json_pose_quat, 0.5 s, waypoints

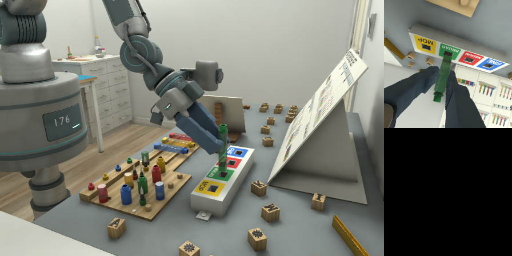R 735 -95 105, 71 3 -70, -2 100 2, 21. Base. Camera 915 -613 336, -40 85 -34, 91 42 -2
{"arm": {"position": [0.735, -0.095, 0.105], "rotation": [0.384, -0.006, 0.923, 0.016], "gripper": 0.021}, "base": [0.000, 0.000, 0.000]}

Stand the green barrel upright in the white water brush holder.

{"arm": {"position": [0.735, -0.095, 0.095], "gripper": 0.014}}
